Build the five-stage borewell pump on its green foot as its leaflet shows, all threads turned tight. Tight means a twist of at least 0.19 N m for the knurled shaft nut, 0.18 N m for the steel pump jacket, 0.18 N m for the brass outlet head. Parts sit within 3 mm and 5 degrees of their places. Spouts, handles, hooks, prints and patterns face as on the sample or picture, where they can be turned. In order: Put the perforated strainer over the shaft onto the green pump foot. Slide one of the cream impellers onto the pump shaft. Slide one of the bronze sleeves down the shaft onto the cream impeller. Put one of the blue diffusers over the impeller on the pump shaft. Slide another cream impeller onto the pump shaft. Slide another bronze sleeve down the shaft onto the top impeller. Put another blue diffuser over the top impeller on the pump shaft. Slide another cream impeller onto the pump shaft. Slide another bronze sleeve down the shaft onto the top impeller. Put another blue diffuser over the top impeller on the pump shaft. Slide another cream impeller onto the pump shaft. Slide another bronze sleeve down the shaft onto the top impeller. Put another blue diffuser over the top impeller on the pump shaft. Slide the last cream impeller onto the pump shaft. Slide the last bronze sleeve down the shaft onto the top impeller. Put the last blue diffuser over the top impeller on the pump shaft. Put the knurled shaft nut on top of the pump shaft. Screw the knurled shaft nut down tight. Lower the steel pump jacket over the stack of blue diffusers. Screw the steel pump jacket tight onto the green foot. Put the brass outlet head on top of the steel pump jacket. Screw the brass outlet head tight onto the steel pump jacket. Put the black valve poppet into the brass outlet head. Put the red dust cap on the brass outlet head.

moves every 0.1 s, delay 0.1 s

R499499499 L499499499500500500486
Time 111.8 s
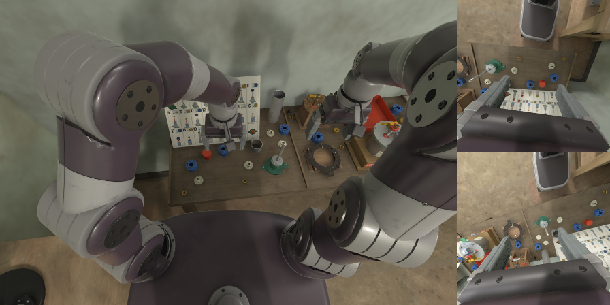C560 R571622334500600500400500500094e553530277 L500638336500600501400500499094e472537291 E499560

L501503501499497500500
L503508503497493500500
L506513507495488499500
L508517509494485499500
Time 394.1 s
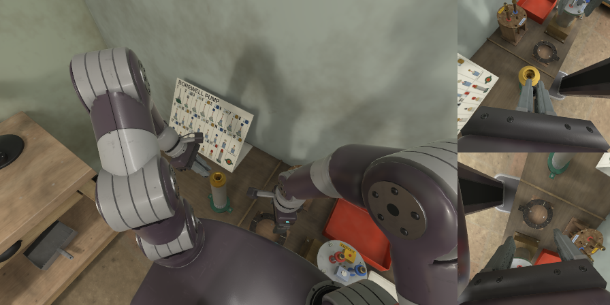C556 R540663299500600500505500600078e550544268 L485657337557581485475500403011e461549315 E524556

hold
L506500499
L512501499
L520501499
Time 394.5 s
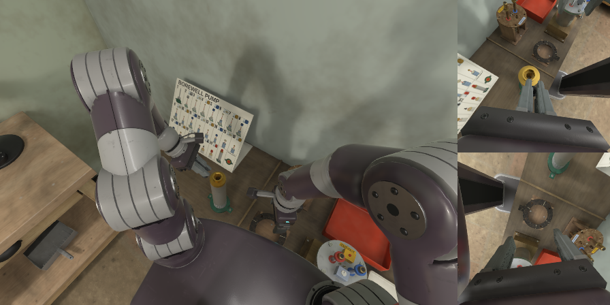C556 R540663299500600500505500600078e549544268 L486657337557581485475500403011e462549315 E524556

L524501499
L519503500
L512504500
L506506499
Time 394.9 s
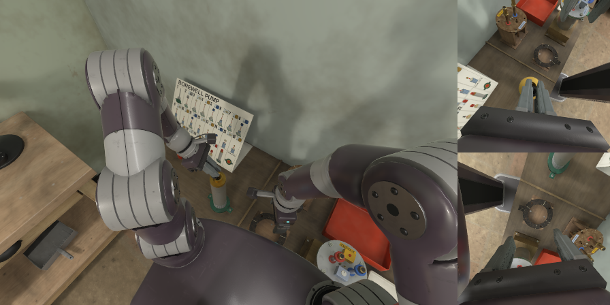C556 R539663299500600500505500600078e549544268 L494658337556581485475499403011e466550316 E524556

L502508499
L500508499
L500507499
L500507499
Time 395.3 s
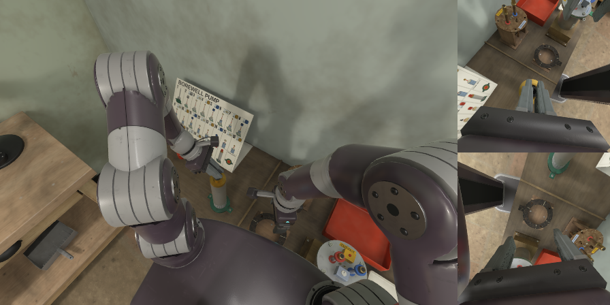C556 R540663299500600500505500600078e549544268 L496662337557581485475500403011e466552318 E524556

L500507499
hold
hold
hold
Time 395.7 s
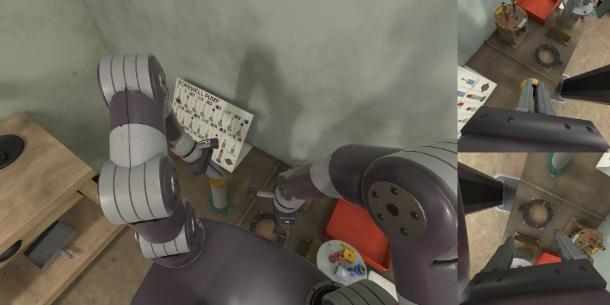C556 R539663300500600500505500600078e549544269 L496664337557581485475500403011e466554320 E524556

L500502499500500500525
hold
hold
hold
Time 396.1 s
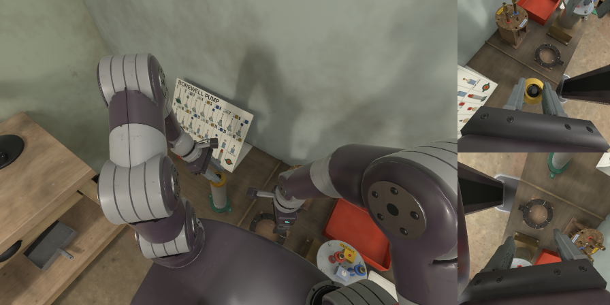C556 R539663299500600500505500600078e549544268 L495664338557581486475500403035e466554320 E524556

L500501497
L495498498
L488493500
L479487506
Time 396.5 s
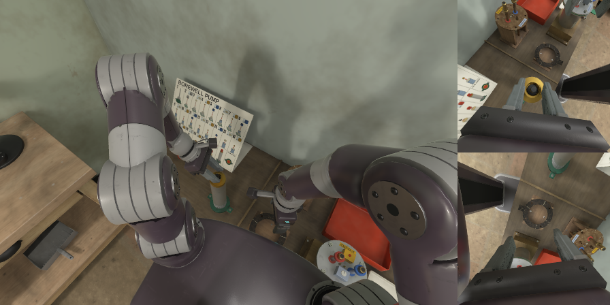C556 R539663299500600500505500600078e549544268 L494663337557581485475500403036e465554320 E524556

L472487512500498501526
L471502521500495503500
L474521530501493504500
L476532536501491505500
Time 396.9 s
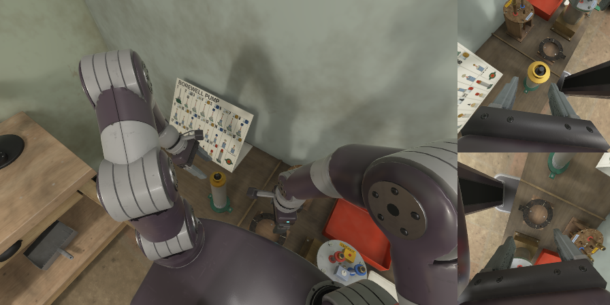C556 R540663300500600500505500600078e549544269 L483662345556582488480500402062e460553320 E524556

L477535536501490505500
L477535536501489505500
L477534535501489505500
L477534535501490506500
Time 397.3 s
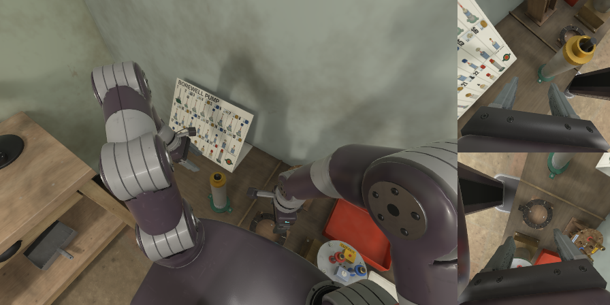C556 R540663299500600500505500600078e549544268 L473677360552585496494499400062e454565331 E524556

L477534536501490506500
L477535536501489505500
L477534535501489505500
L477535536501490506500
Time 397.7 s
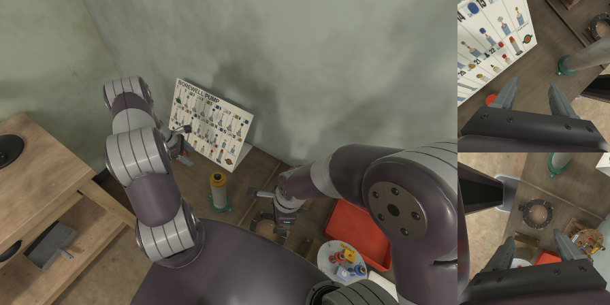C556 R540663299500600500505500600078e549544268 L462692376546589503509499400062e449580340 E524556

L477534535500490506500
L477534535500489505500
L477534535500489505500
L479531532500491505500
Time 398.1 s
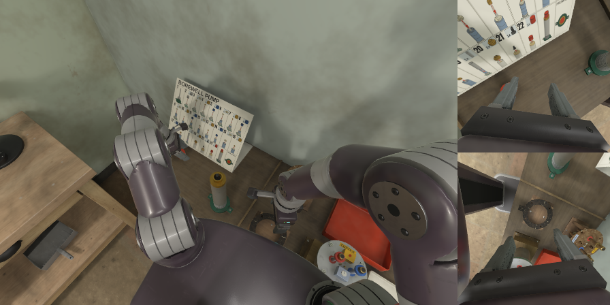C556 R540663299500600500505500600078e550544268 L452707392539592508524499403062e445597347 E524556

L481528529501492504500
L486521522501493503500
L491513514501495503500
L496505507
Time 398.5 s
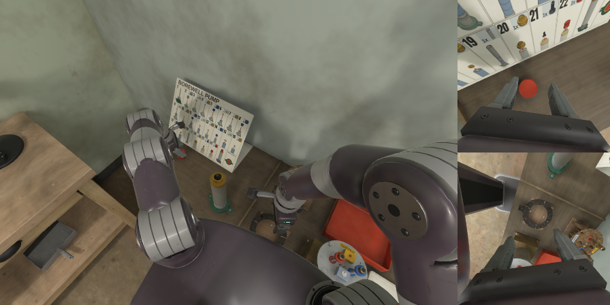C556 R540663299500600500505500600078e550544268 L445718403533594511534499406062e444615350 E524556

hold
hold
hold
hold
hold
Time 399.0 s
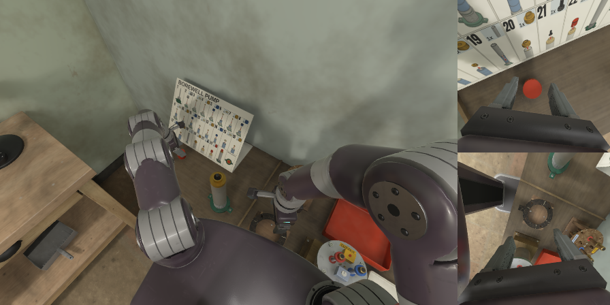C556 R540663299500600500505500600078e550544268 L444719404532594512535500406062e444617351 E524556

hold
L501498499
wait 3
L500503499
L500508499
L500511498
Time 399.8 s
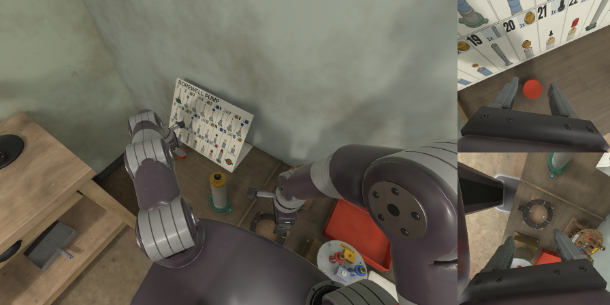C556 R540663299500600500505500600078e550544268 L445720404532594512535500406062e444618351 E524556

L500511498
L500510499
L500508499
L501504499
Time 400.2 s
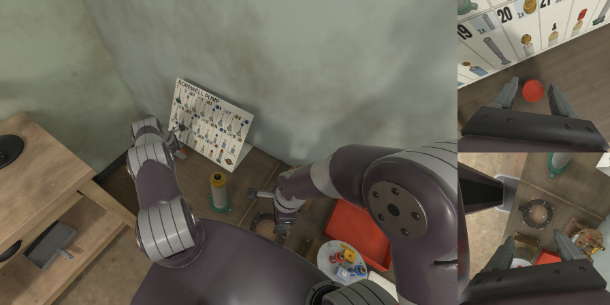C556 R540663299500600500505500600078e550544268 L444725404532594512535500406062e444624350 E524556

hold
L500499499
L500499499500500500476
hold
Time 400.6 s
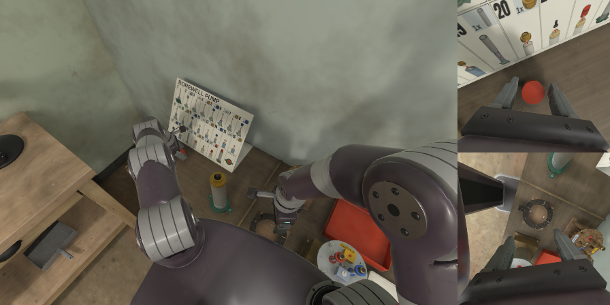C556 R540663299500600500505500600078e550544268 L444727404532594512535500406062e444625350 E524556

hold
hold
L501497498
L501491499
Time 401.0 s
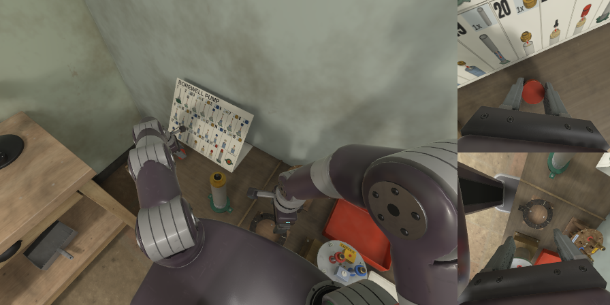C556 R540663299500600500505500600078e550544268 L444727404532594512535500406042e444625350 E524556

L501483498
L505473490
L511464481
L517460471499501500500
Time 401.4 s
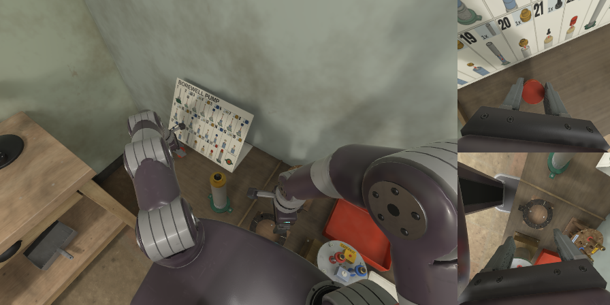C556 R540663299500600500505500600078e550544268 L446718402532594513535501406042e444616350 E524556

L521461465499502500500
L522462463
L522462463499502499500
L522463463
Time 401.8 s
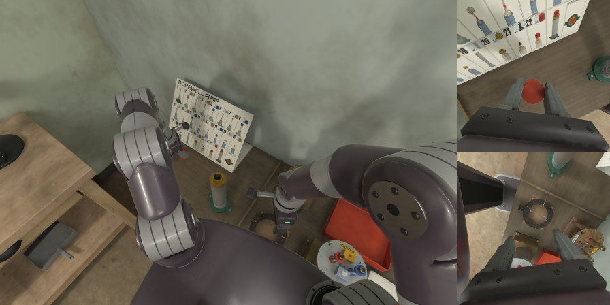C556 R540663299500600500505500600078e549544268 L454702388531594513534501406042e448592346 E524556

L523462463498502499500
L523462462
L523462462499502500500
L523463463
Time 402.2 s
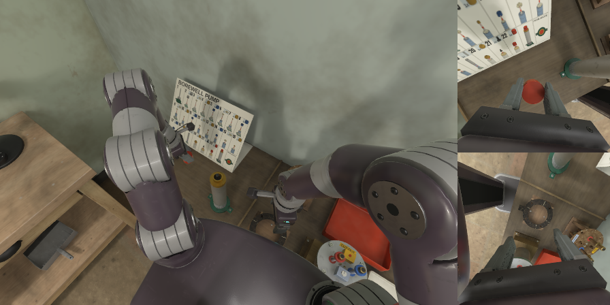C556 R540663299500600500505500600078e549544268 L463686372532594512532501405042e453573337 E524556

L523463463499502499500
L522463463499502499500
L522463464
L523462464499502499500
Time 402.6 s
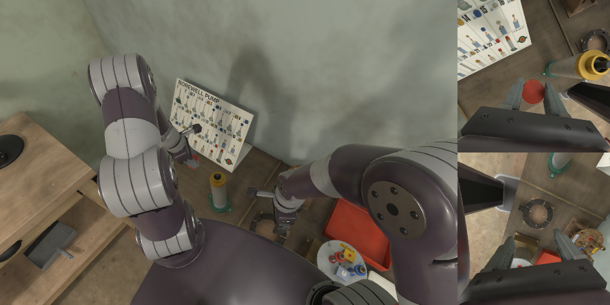C556 R540663299500600500505500600078e549544268 L472670357532594511530501405042e460556323 E524556

L523463464
Re500500499 L523470462499502500500e515472462
L522478464499502500500
L517487472
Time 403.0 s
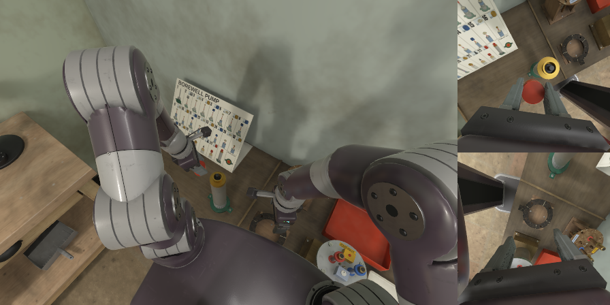C556 R540664300500600500505500600078e549545268 L482657341532594510528501404042e467543305 E524556

L512495481499501499500
L506498491
L502499497
hold
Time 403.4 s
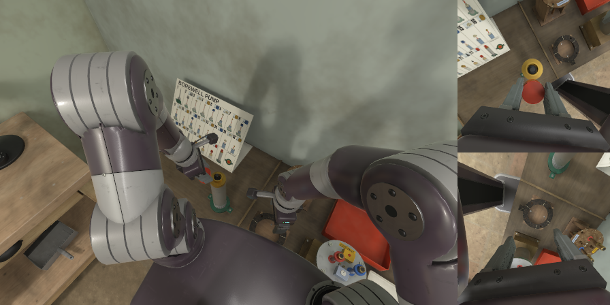C556 R540664300500600500505500600078e549545269 L486655334533594509527500404042e470540297 E524556

hold
L508500502
L515501506
L522502509
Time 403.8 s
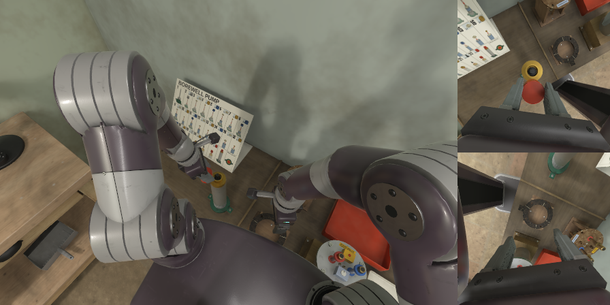C556 R540664300500600500505500600078e549545268 L488655335533594509527500404042e471540298 E524556

L525503510500500500490
L518509507e508506515
L508514502e504509515
Re499500501 L501514500
